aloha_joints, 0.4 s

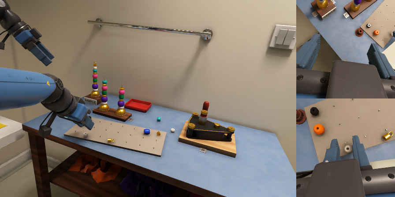R joints -24 -25 97 -23 -37 35, 382 -138 60, 64 3 -76, 5 -100 0, 27. L joints 1 -11 119 28 -80 -43, 464 120 239, 45 -45 -77, -70 -71 0, 94. Torso joints 823. Camera -67 -547 399, 86 35 -36, 41 -91 10
[0.018, -0.183, 2.080, 0.486, -1.394, -0.758, 1.00, -0.418, -0.432, 1.696, -0.404, -0.638, 0.616, 0.29, 0.823]

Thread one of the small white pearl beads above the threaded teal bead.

[0.019, -0.182, 2.079, 0.486, -1.394, -0.758, 1.00, -0.417, -0.407, 1.617, -0.432, -0.589, 0.650, 0.29, 0.823]
